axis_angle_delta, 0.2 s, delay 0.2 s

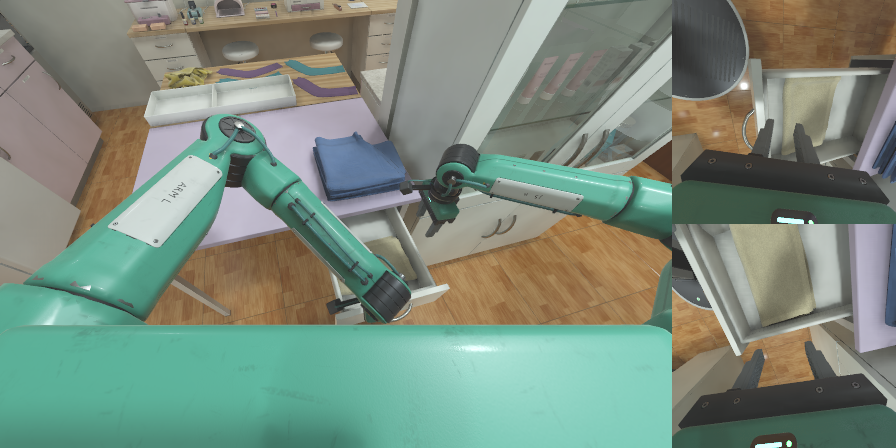R 498 -251 934, -1 1 -100, 99 17 -1, 60. L 321 -81 868, 32 3 -95, 94 8 32, 30. Base. Head 0 56. Camera 127 -1 1489, 55 0 -83, 0 -100 0

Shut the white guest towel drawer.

right position: 0.0 -0.1 0.0; rotation: 0.80 -0.52 -0.31 0.1
left position: -3.9 -5.0 -1.5; rotation: 0.05 -0.98 -0.19 11.5; gripper: 0.4
base: 0.0 0.0 0.0
